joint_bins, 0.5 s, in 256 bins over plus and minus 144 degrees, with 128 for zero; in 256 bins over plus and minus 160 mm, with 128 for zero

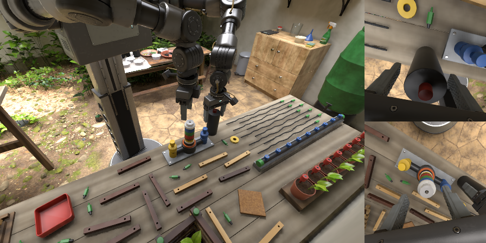R joints 102 -8 -116 81 -65 16 152, 517 29 227, 0 0 -100, -46 89 0, 60. L joints 92 21 -125 91 -55 1 -36, 531 206 106, 0 0 -100, -28 -96 0, 85. Torso joints 866. Camera 864 -336 627, -53 52 -67, 70 71 0

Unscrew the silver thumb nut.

127 127 127 127 128 128 127 140 132 130 130 132 125 129 129 197 128
